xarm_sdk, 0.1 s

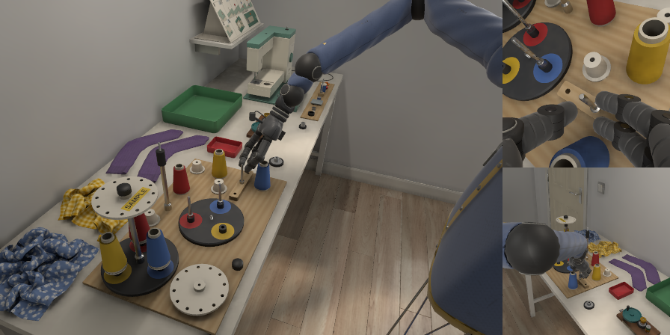R 752 -81 845, 20 57 -79, 67 -67 -31, 18, tips 0 -21 176, 15 19 178, -15 19 178. Base. Camera 223 684 1503, 45 -67 -58, -81 -58 4
arm.set_servo_cartesian([752.3, -80.8, 845.4, -158.5, -31.3, 33.7])
arm.set_gripper_position(99)
arm.move_thumb(0.0, -21.2, 176.3)
arm.move_index(15.2, 19.2, 177.9)
arm.move_middle(-15.2, 18.9, 177.6)
base.move(0.0, 0.0, 0.0)

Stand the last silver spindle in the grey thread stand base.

arm.set_servo_cartesian([755.3, -73.3, 832.7, -158.5, -31.4, 33.6])
arm.set_gripper_position(55)
arm.move_thumb(0.0, -17.7, 176.3)
arm.move_index(15.2, 15.3, 177.9)
arm.move_middle(-15.2, 15.4, 177.6)
